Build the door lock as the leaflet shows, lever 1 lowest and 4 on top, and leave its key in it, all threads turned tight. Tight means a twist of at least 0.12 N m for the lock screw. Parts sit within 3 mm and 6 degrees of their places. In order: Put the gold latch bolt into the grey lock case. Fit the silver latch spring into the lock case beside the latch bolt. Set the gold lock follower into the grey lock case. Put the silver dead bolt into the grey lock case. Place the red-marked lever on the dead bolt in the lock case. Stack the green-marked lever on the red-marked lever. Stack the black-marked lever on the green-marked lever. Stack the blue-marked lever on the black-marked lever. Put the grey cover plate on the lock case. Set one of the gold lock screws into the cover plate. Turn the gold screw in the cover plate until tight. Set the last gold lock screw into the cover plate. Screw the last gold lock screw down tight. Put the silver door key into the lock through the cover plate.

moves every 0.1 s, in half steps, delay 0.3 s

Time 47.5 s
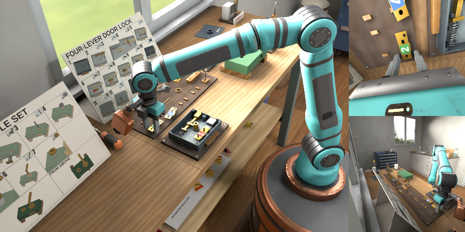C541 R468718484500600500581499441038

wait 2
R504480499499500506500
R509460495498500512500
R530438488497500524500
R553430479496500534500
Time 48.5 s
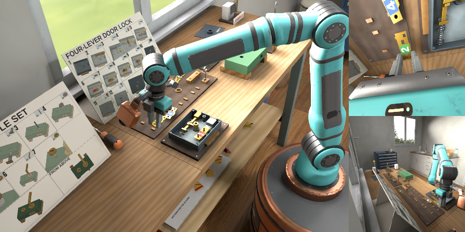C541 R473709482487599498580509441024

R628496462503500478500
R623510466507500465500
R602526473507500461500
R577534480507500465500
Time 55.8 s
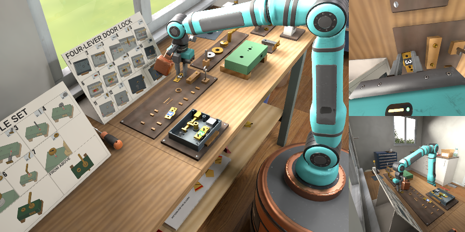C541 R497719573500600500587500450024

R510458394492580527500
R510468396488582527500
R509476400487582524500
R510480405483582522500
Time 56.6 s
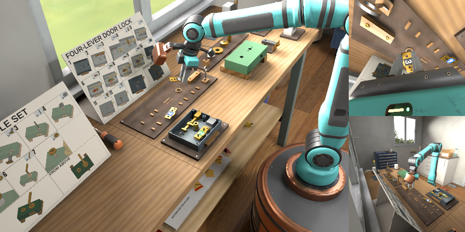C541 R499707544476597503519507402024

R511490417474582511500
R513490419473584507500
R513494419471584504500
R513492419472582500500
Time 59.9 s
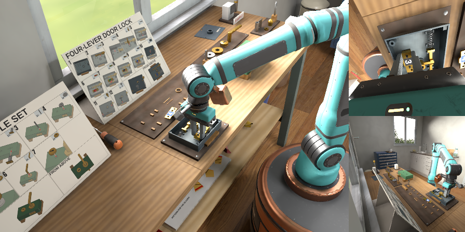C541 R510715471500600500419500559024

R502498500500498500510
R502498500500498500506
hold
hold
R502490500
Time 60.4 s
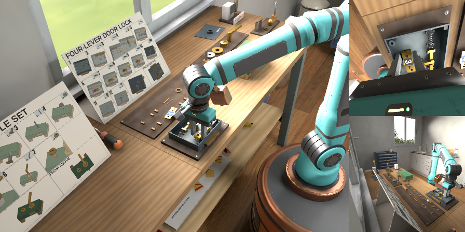C541 R510715471500600500419500558034

R502474500
R497458506501490504500
R489448519503474510500
R477450535506452517500
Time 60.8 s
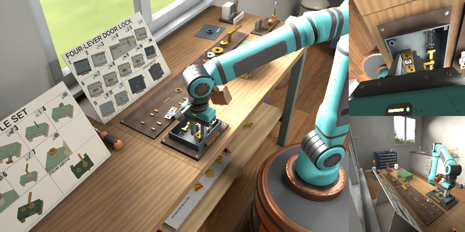C541 R510715471500600500419500558030

R463460550509436523500
R456472557512428528500
R456482557516426528500
R459488555519424527540
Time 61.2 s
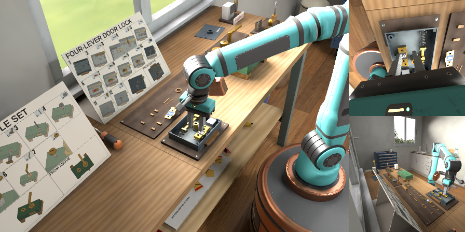C541 R508707474494600501410494543030

R463490554523422523540
R463494554526422518540
R465494554530424514530
R465498554531424508500
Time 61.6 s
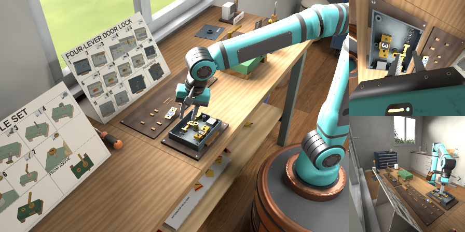C541 R500704484478597504403478500042

R465500554534424502500
R464504558534424498500
R462506562535424494500
R464514562533430492500
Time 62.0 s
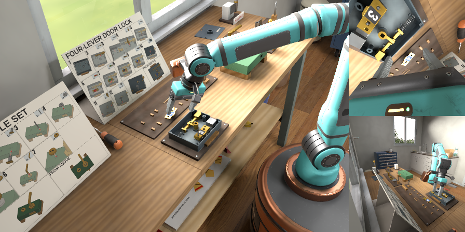C541 R494704493468595507415475453083

R469524554530436490500
R479528540523452491500
R489522523
R497514508
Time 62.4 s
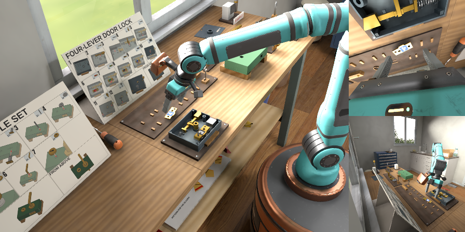C541 R487706503468594512443491418083

R502506502
hold
hold
hold
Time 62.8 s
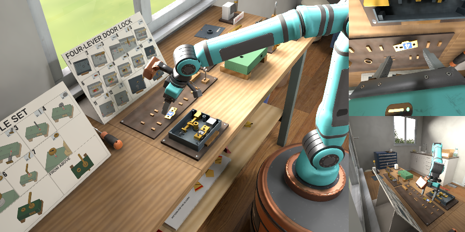C541 R484710507469594514458500409083

R502508500
R500520500
R500530500
R500530500
R502524500
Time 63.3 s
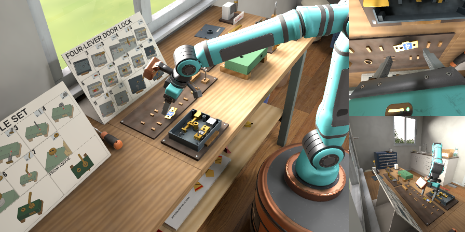C541 R485710507469594514457499409083

R504518501
hold
hold
R502498498
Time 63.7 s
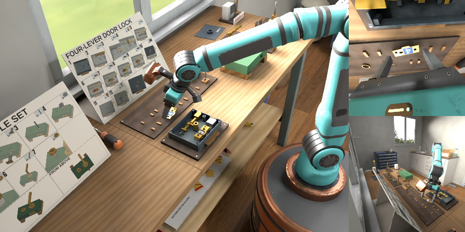C541 R484716507469594514457500410083

R502498498500500500460
R502498500500500500460
R502498500500500500460
R502496500500500500490
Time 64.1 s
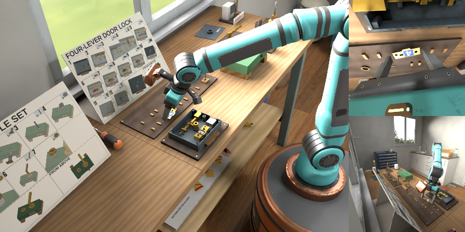C541 R484717507469594514457500410083

R502496500500500500490
R502496500500500500490
hold
hold
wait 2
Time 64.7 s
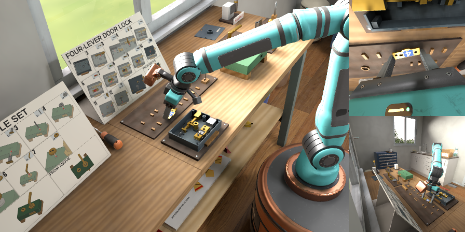C541 R484717507469594514457500410067

R504482499
R509466493500502502500
R525448475499506504500
R544442453499508504500
R563446432499512506500
R575458419499514504500
R584470412500516502500
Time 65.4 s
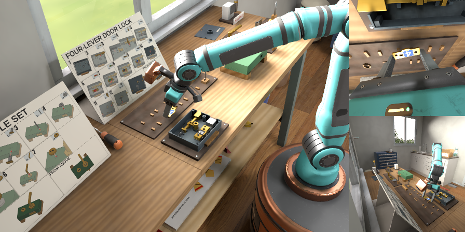C541 R485713506469594514456499410067

R587482408500516498500
R586496410501514496500
R581506418499514494500
R563518436499510494500
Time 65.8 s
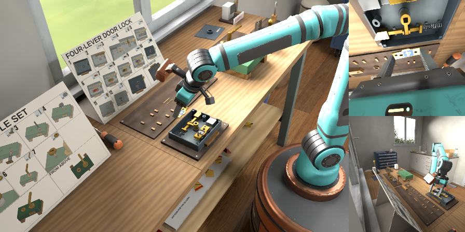C541 R497706494467593517449498414067

R544524457499508494500
R523524477
R511518491
hold
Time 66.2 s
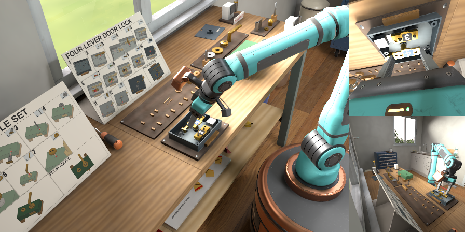C541 R510706479470593520442499418067

hold
R502498500
hold
hold
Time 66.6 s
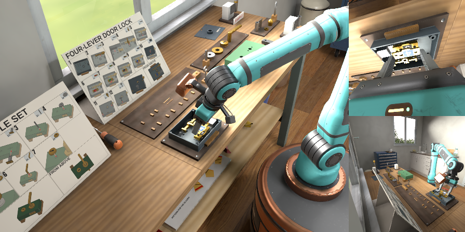C541 R512710477473594520441500419067

R502504498
R504512499500500502500
R504518499
R504516501
R502510500
hold
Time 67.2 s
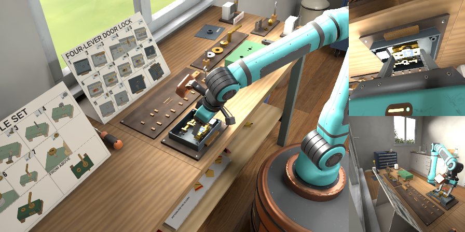C541 R512711476472594520441500419067

hold
hold
R502498500500500500510
R502498500500500500506
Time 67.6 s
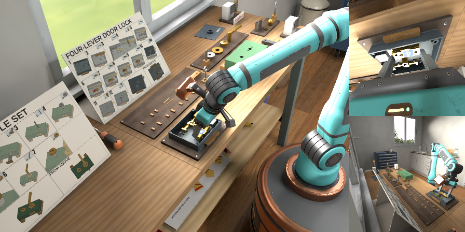C541 R512713477472594520441500419067

hold
hold
R504494499
R504480501
R503464504500502502500
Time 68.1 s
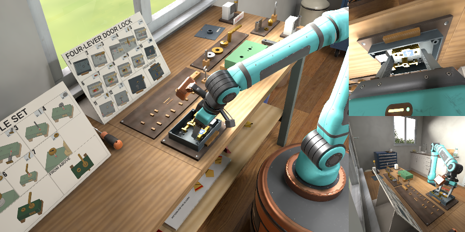C541 R512714477472594520441500419073

R506448531500506502500
R508444562500510502500
R513448599500514502500
R515456619500516502479
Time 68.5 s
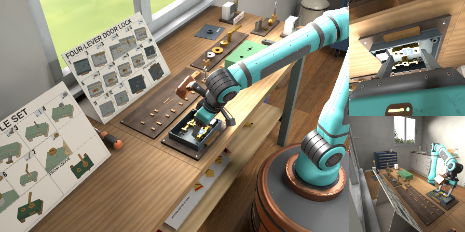C541 R513711477472594520441500419073

R517466631500516502500
R517472635500516502500
R518478638502516502500
R518482638502518502500
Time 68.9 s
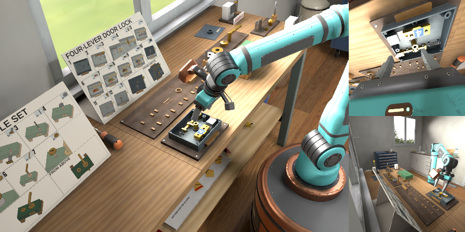C541 R514703490473594521436499424070

R518486638502518502500
R518488638502520502500
R518488640502520502500
R518490640502522502500
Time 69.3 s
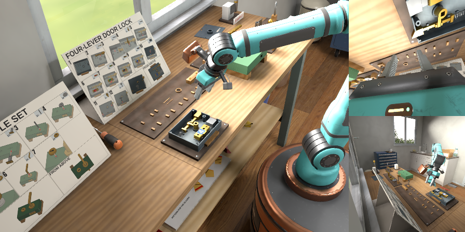C541 R517699513474594523429497430052

R518492640502522502500
R518494640502522502500
R518494640500524502500
R518494640500524500500
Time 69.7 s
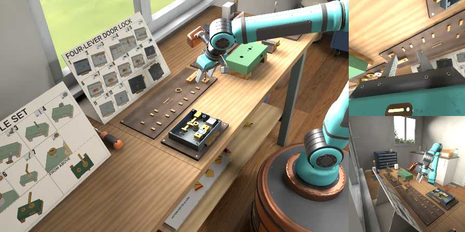C541 R519697536475593526421496439052

R518496640500524500500
R518500638502524500500
R518500638502524500500
R518500640502526500500
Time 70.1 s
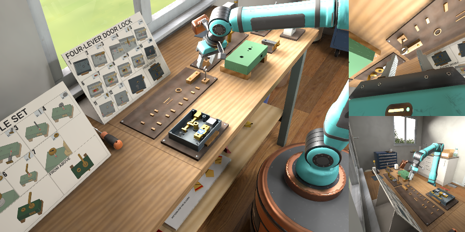C541 R522696560478593528414495450052

R518502640500526498500
R518502640500524498500
R518504638500524498500
R516504639500524498500
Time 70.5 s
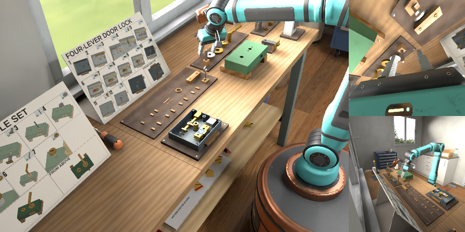C541 R525697583482593531408495462052

R518506640500524498500
R518508640500522498500
R518510638503520496500
R518512638503520496500
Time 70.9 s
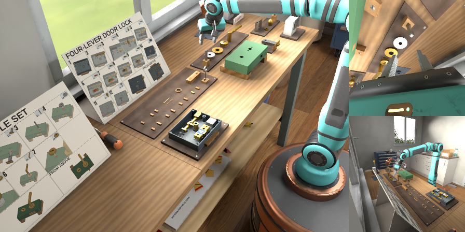C541 R528697606488594532403495476052

R516514637503520496500
R516516637500518498500
R517520635500518498500
R517524635502516498500
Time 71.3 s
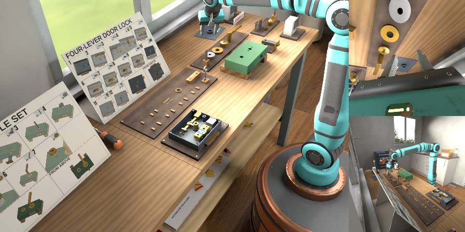C541 R531699630493594533401497488052

R517530631503516496500
R516536623503516496500
R513544599503514496500
R511546570502512498500
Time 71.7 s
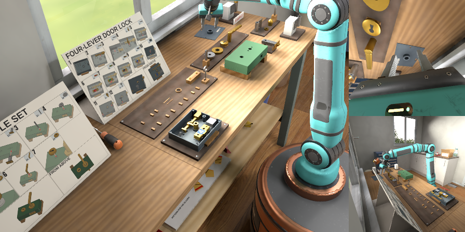C541 R534702653498594533400498499052

R507538537502508498500
R504524515
R500512502
hold
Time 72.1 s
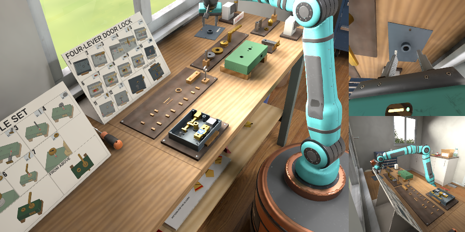C541 R536710671502594534400500507052

R500500498
hold
hold
hold
